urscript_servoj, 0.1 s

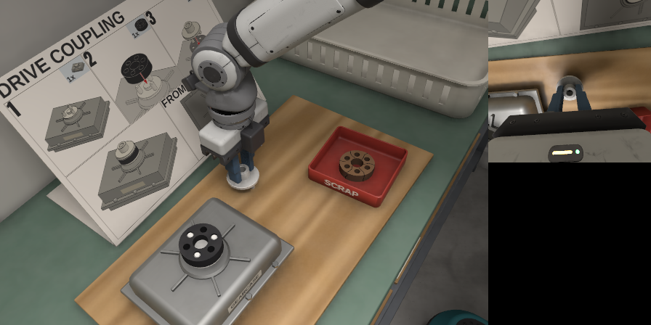R joints -16 35 94 0 51 16, 607 160 885, 0 0 -100, 1 -100 0, 23. Torso joints 435. Camera 253 501 1442, 48 -47 -74, -77 -63 -9
servoj([-0.2856, 0.6072, 1.6451, -0.0014, 0.8906, 0.2757])
rq_move(202)
set_torso([0.435])

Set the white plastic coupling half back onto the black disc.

servoj([-0.2874, 0.5719, 1.6270, -0.0014, 0.9436, 0.2774])
rq_move(255)
